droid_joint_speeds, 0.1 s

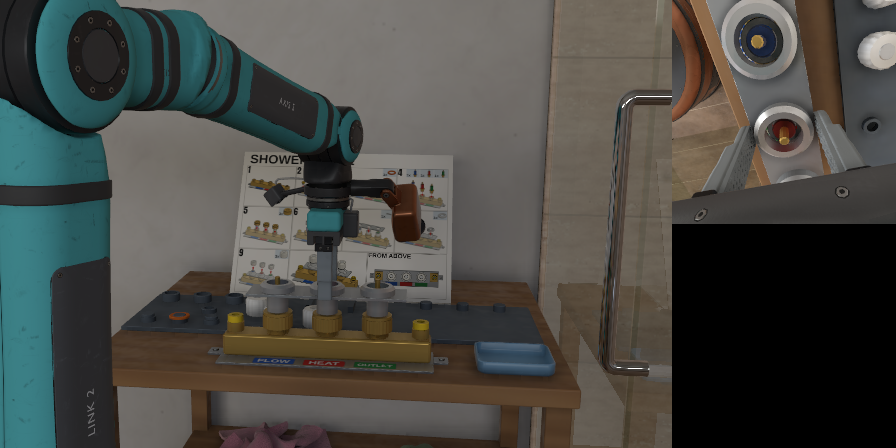R joints 32 -4 109 0 75 71, 528 -292 112, 0 0 -100, 97 -23 0, 57. Camera -603 -155 421, 97 -13 -19, -13 -99 1

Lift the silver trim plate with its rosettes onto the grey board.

[0.01, -0.02, -0.11, 0.00, 0.13, 0.00, 0.60]
